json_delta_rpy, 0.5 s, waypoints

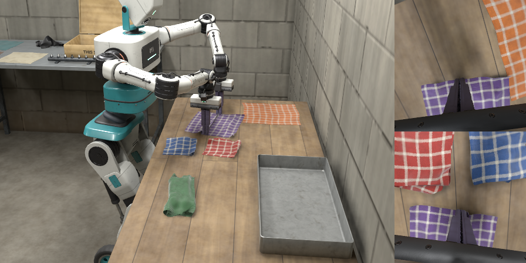R 413 -54 14, 0 0 -100, -100 1 0, 2. L 414 194 14, 0 0 -100, 100 -1 0, 3. Base. Camera 914 -1910 876, -25 88 -41, 96 28 0

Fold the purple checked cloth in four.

{"right": {"position": {"x": 0.0, "y": 0.0, "z": -1.1}, "rotation": {"roll": 0.0, "pitch": 0.1, "yaw": 0.0}, "grip": 0.03}, "left": {"position": {"x": -0.1, "y": 0.7, "z": -1.1}, "rotation": {"roll": 0.0, "pitch": 0.1, "yaw": 0.0}, "grip": 0.00}, "base": {"forward": 0.1, "left": 0.0, "turn_left": 0.0}}
